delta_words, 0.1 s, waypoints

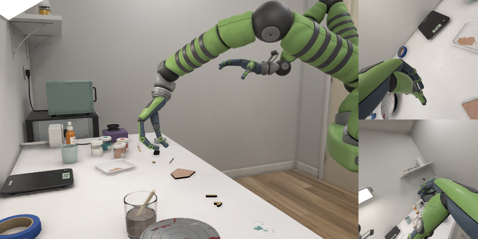R 241 21 1369, -80 30 -52, -60 -36 71, 118, tips 15 -28 141, 23 110 144, 6 110 144. L -66 251 948, 31 94 -16, 87 -21 44, 19, tips 15 -22 147, 23 -56 144, 6 -56 144. Camera 400, 0 17 98, 100 1 0

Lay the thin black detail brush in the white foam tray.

R right 0 L right 11 down 25 away 99 tipaway 6 cw 12 close 4t500496500i500502500m500500499
